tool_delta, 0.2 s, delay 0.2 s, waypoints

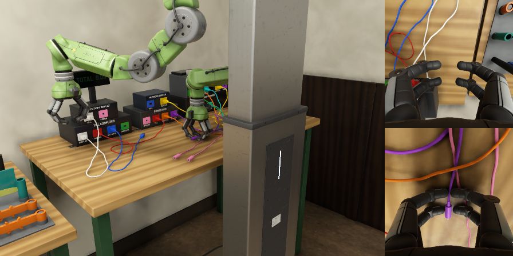R 11 480 1325, 0 100 0, 80 1 -60, 2, tips 19 -8 130, 18 10 130, -18 15 130, -18 -16 130. L -433 332 1113, 0 100 0, -76 0 -65, 27, tips 18 21 131, 18 -21 131, -18 -21 131, -18 21 131. Base. Camera 477, -1 31 95, 100 2 0

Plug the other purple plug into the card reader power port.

R500501503500500501498t500503500i500500501m500501502r500500501 L499501501500499500501t500501500i500499500m500499500r500501500 B500500500
